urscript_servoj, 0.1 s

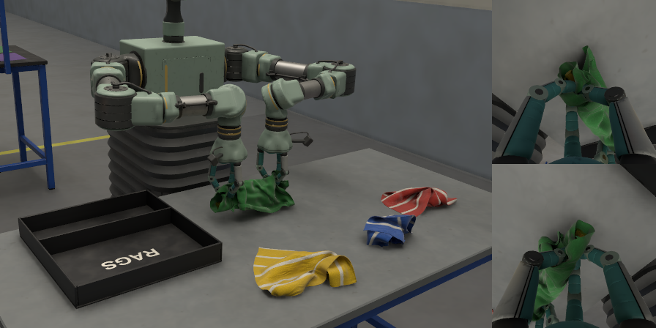R joints 90 26 -91 111 -125 107 50, 444 -76 74, 0 1 -100, -100 0 0, 0, tips 0 -12 145, 8 2 143, -2 2 144. L joints 91 26 -92 111 -124 106 51, 440 78 73, 0 0 -100, 100 0 0, 2, tips 0 12 144, 11 2 143, 1 -5 142. Torso joints 344. Base. Camera 1580 -873 655, -75 56 -34, 59 81 4
servoj([1.5755, 0.4563, -1.5945, 1.9322, -2.1768, 1.8719, 0.8773]) # right
rq_move(255) # right
set_thumb([0.000, -0.012, 0.145]) # right
set_index([0.008, 0.002, 0.143]) # right
set_middle([-0.002, 0.002, 0.144]) # right
servoj([1.5845, 0.4609, -1.6103, 1.9460, -2.1628, 1.8581, 0.8974]) # left
rq_move(251) # left
set_thumb([0.000, 0.012, 0.144]) # left
set_index([0.011, 0.002, 0.143]) # left
set_middle([0.001, -0.005, 0.142]) # left
set_torso([0.344])
set_base([0.000, 0.000, 0.0000])

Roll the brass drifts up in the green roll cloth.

servoj([1.5996, 0.4569, -1.5831, 1.9361, -2.1585, 1.8899, 0.8718]) # right
rq_move(219) # right
set_thumb([0.000, 0.008, 0.132]) # right
set_index([-0.016, -0.009, 0.125]) # right
set_middle([0.024, -0.014, 0.121]) # right
servoj([1.6086, 0.4608, -1.5998, 1.9486, -2.1433, 1.8764, 0.8903]) # left
rq_move(226) # left
set_thumb([0.000, -0.008, 0.132]) # left
set_index([-0.016, 0.009, 0.124]) # left
set_middle([0.019, 0.011, 0.124]) # left
